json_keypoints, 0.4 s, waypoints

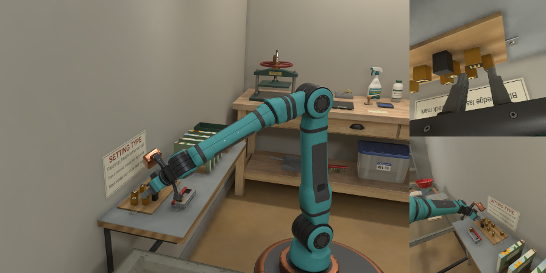R 670 349 60, 72 -9 -69, 12 99 0, 30. Base. Camera 7 1465 738, 34 -88 -33, -93 -36 1
{"arm": {"points": [583.1, 359.2, 142.6, 666.7, 323.8, 60.2, 672.7, 374.0, 60.1]}, "base": [0.0, 0.0, 0.000]}

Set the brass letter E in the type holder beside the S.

{"arm": {"points": [594.4, 357.2, 122.2, 678.3, 321.2, 40.3, 684.7, 371.3, 40.4]}, "base": [0.2, -0.1, 0.000]}
